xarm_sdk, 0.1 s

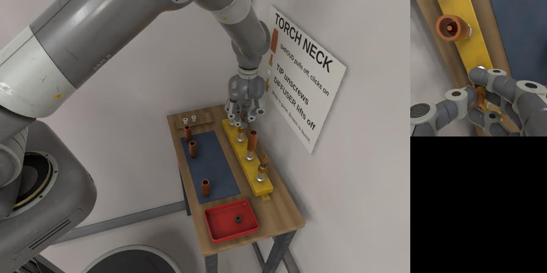R 667 -56 1003, 0 -1 -100, -61 79 0, 9, tips 0 -14 175, 30 -4 173, 0 18 179, -30 -4 173. Base. Camera 126 -442 1611, 47 50 -73, 71 -71 -3
arm.set_servo_cartesian([667.3, -55.7, 1003.1, -179.8, -0.2, -142.1])
arm.set_gripper_position(48)
arm.move_thumb(0.0, -14.1, 175.3)
arm.move_index(30.3, -4.2, 172.7)
arm.move_middle(0.0, 17.8, 178.6)
arm.move_ring(-30.3, -3.5, 172.7)
base.move(0.0, 0.0, 0.0)

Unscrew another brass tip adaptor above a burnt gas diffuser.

arm.set_servo_cartesian([664.8, -53.4, 1002.8, -180.2, -0.4, -135.1])
arm.set_gripper_position(0)
arm.move_thumb(0.0, 6.3, 165.0)
arm.move_index(30.3, -3.9, 172.7)
arm.move_middle(0.0, -2.4, 171.0)
arm.move_ring(-30.3, -3.3, 172.7)
